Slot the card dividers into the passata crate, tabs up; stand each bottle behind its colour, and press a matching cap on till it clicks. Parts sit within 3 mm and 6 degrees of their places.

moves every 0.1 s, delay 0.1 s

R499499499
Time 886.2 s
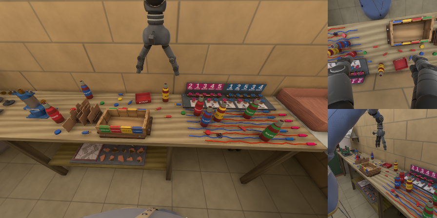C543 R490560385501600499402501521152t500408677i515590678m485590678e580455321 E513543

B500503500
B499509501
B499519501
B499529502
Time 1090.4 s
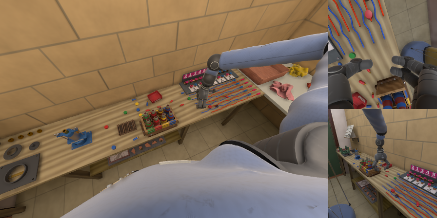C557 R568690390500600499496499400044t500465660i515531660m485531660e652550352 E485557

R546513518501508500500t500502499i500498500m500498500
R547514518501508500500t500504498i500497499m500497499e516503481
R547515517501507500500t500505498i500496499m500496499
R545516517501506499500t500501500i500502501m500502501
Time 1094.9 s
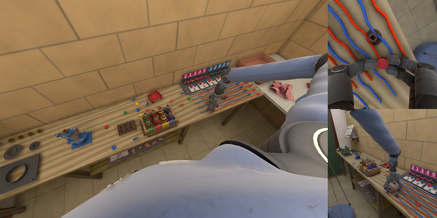C557 R602726405500600500478500403023t500474659i515521661m485519660e658566345 E485557

Rt500504498i500497499m500498499
hold
Ri500496498
Rt500504499i500495498m500497499
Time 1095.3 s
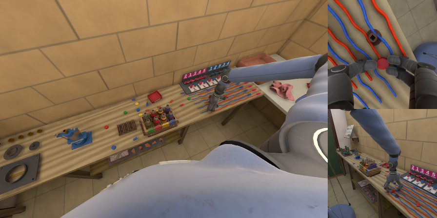C557 R602726405500600500478500403022t500476658i515521660m485520660e657566345 E485557

hold
hold
R499492498
R499484498
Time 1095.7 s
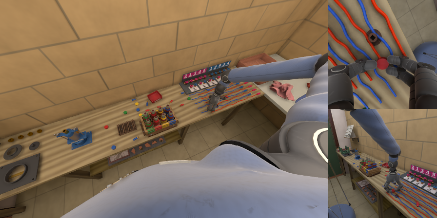C557 R602726405500600500478500403022t500476658i515520660m485519660e657566345 E485557

R499472499
R498462498
R491456495e509483491
R481456491499500500500t500505498m500496499e505483496
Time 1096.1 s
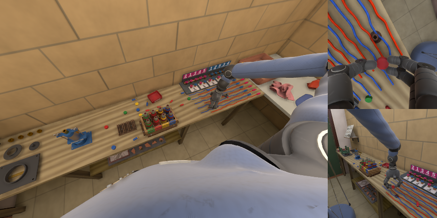C557 R602713404500600500478500403022t500476658i515520660m485519660e661562341 E485557

R467464487i500494497m500495498
R456474482t500506498
R450480479i500493497
R449480479t500506498e486496518
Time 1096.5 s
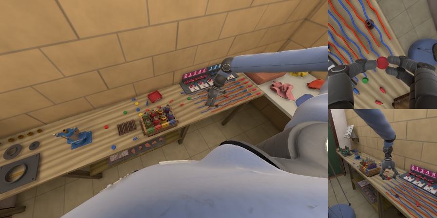C557 R587699399500600500478500403021t500476658i515520660m485519660e662556341 E485557

R449480479
R449480479
R449481478
R449481478t500505498i500494497e478496524
